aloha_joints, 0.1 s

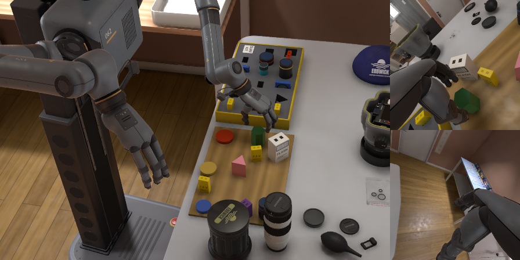R joints 63 138 -55 109 -73 65 -152, 420 -477 600, -1 0 -100, 87 -50 -1, 96, tips 17 -13 122, 29 106 123, 6 107 125, -18 107 121. L joints 29 65 -82 110 -2 -45 93, 472 205 101, -1 0 -100, -100 6 1, 62, tips 17 -7 123, 27 -86 125, 6 -86 125, -13 -40 67. Torso joints 759. Base. Camera 894 -1243 1517, -30 66 -69, 93 35 -7
[0.514, 1.143, -1.431, 1.915, -0.030, -0.784, 1.623, 0.65, 0.017, -0.007, 0.123, 0.027, -0.086, 0.125, 0.006, -0.086, 0.125, -0.013, -0.040, 0.067, 1.094, 2.408, -0.956, 1.904, -1.268, 1.129, -2.654, 1.00, 0.017, -0.013, 0.122, 0.029, 0.106, 0.123, 0.006, 0.107, 0.125, -0.018, 0.107, 0.121, 0.759, 0.000, 0.000, 0.000]

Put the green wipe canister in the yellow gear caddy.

[0.495, 1.109, -1.427, 1.867, -0.055, -0.775, 1.638, 0.57, 0.017, -0.015, 0.123, 0.027, -0.082, 0.125, 0.006, -0.082, 0.124, -0.013, -0.040, 0.066, 1.094, 2.408, -0.955, 1.904, -1.269, 1.130, -2.654, 1.00, 0.017, -0.013, 0.122, 0.029, 0.106, 0.124, 0.006, 0.107, 0.125, -0.018, 0.107, 0.121, 0.759, 0.000, 0.000, 0.000]
